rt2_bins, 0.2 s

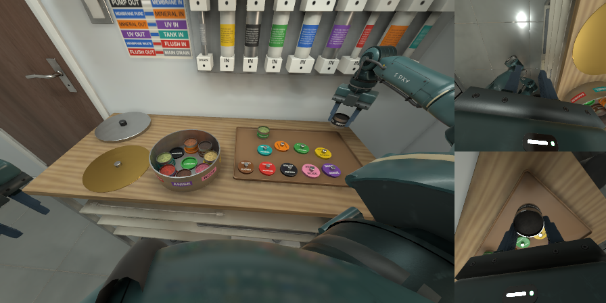R 363 -645 931, 0 0 -100, -94 -34 0, 50. L 383 265 949, -1 0 -100, 71 -70 0, 36. Base. Head -26 44. Camera 103 -36 1253, 64 -31 -70, -44 -90 0

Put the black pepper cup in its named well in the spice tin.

0 139 161 135 128 128 141 159 128 128 128 128 128 128 172 128 128 128 128 128
